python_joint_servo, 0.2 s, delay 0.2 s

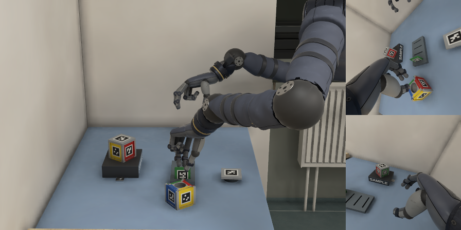R joints 15 23 -32 110 31 -53 31, 514 -33 151, 7 49 -87, 95 24 21, 63, tips 15 8 124, 23 86 125, 6 86 125, -10 40 66, -21 39 60. L joints -8 72 -27 126 31 -36 11, 402 295 109, 20 17 -97, -74 67 -4, 15, tips 15 -32 124, 24 -61 126, 7 -62 125, -10 -40 66, -21 -39 59. Torso joints 874. Camera -89 1504 718, 37 -86 -34, -92 -39 -1
right.servo_j([0.265, 0.409, -0.566, 1.912, 0.536, -0.924, 0.547])
right.gripper.move(0.063)
right.move_thumb(0.015, 0.008, 0.124)
right.move_index(0.023, 0.086, 0.125)
right.move_middle(0.006, 0.086, 0.125)
right.move_ring(-0.010, 0.040, 0.066)
right.move_little(-0.021, 0.039, 0.060)
left.servo_j([-0.145, 1.262, -0.470, 2.194, 0.545, -0.634, 0.188])
left.gripper.move(0.015)
left.move_thumb(0.015, -0.032, 0.124)
left.move_index(0.024, -0.061, 0.126)
left.move_middle(0.007, -0.062, 0.125)
left.move_ring(-0.010, -0.040, 0.066)
left.move_little(-0.021, -0.039, 0.059)
torso.move(0.874)

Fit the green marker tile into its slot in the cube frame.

right.servo_j([0.267, 0.409, -0.566, 1.908, 0.540, -0.923, 0.545])
right.move_thumb(0.016, 0.008, 0.125)
left.servo_j([0.333, 1.119, -0.734, 1.908, 1.424, -0.823, -0.526])
left.move_thumb(0.015, -0.033, 0.124)
left.move_index(0.024, -0.062, 0.125)
left.move_middle(0.006, -0.062, 0.125)
